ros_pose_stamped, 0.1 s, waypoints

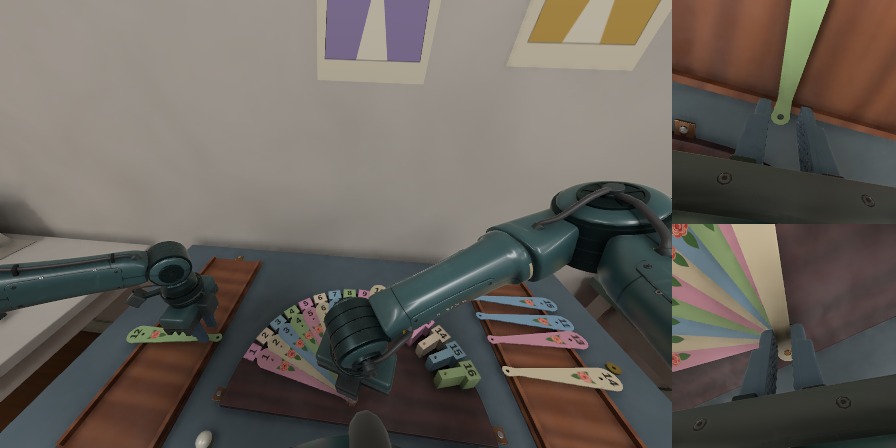R 302 -5 81, 18 -5 -98, -26 -97 0, 14. L 370 335 50, 0 0 -100, 100 7 0, 25. Base. Camera 117 10 535, 82 10 -56, 11 -99 0
right_pose: {position: {x: 0.3024, y: -0.0047, z: 0.0808}, orientation: {x: 0.987, y: -0.131, z: 0.091, w: 0.011}}
right_gripper: {position: 0.0136}
left_pose: {position: {x: 0.3697, y: 0.3350, z: 0.0500}, orientation: {x: -0.683, y: -0.730, z: -0.001, w: 0.000}}
left_gripper: {position: 0.0246}
base: {forward: 0.0000, left: 0.0000, turn_left: 0.000}

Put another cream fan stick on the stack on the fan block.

right_pose: {position: {x: 0.3012, y: -0.0038, z: 0.0728}, orientation: {x: 0.987, y: -0.131, z: 0.091, w: 0.010}}
right_gripper: {position: 0.0000}
left_pose: {position: {x: 0.3697, y: 0.3349, z: 0.0501}, orientation: {x: -0.686, y: -0.728, z: -0.002, w: 0.001}}
